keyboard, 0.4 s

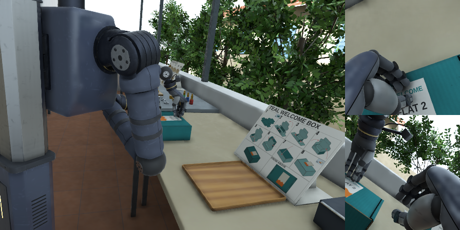R -55 281 982, 63 67 39, 57 -74 35, 15, tips 15 32 124, 21 62 125, 4 62 126, -12 62 122, -28 64 109. L 64 337 1163, -8 96 -27, -88 -19 -43, 12, tips 14 -34 125, 21 -60 125, 4 -60 125, -13 -61 122, -27 -63 110. Base. Camera 1234, 3 28 96, 99 -11 0

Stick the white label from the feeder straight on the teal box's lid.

L> a42 r44 w21 i1 q1 l3 z41 thumb 0 17 0 index 0 -17 0 middle 0 -14 -2 ring 0 -14 -1 little -1 -18 -1
